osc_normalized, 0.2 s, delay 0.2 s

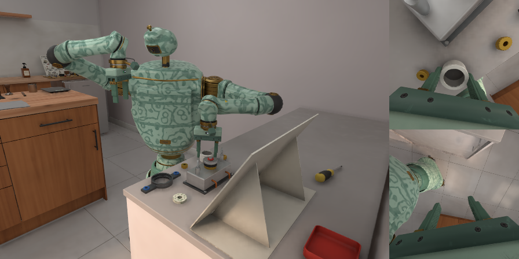R 386 -131 249, -1 0 -100, 99 -17 -1, 65. L 399 229 24, 0 0 -100, -4 -100 0, 58. Base. Camera 1313 250 447, -94 -8 -32, -9 100 2

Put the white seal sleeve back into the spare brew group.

[0.000, 0.000, 0.000, 0.000, 0.000, 0.000, -0.18, -0.003, 0.000, 0.150, 0.000, 0.000, 0.000, 0.06, 0.000, 0.000, 0.000]
